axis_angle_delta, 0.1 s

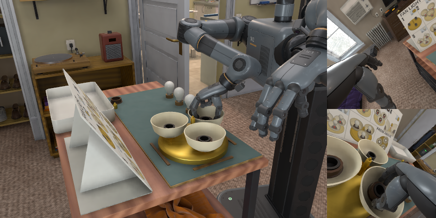R 378 150 79, 5 -1 -100, 91 -40 5, 49, tips 17 13 124, 26 79 125, 6 79 125, -13 42 57. L 352 572 277, 0 0 -100, -94 -35 1, 96, tips 17 13 122, 29 -106 123, 6 -107 125, -18 -107 121. Camera 630 1012 518, -11 -90 -41, -99 13 -3

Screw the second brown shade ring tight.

right position: -0.1 -0.1 0.9; rotation: 0.00 0.00 1.00 8.5; gripper: 5.4; thumb: -0.1 -0.2 0.0; index: 0.0 0.2 0.0; middle: 0.0 0.3 0.0; ring: 0.0 -0.1 0.0
left position: 0.0 0.0 0.0
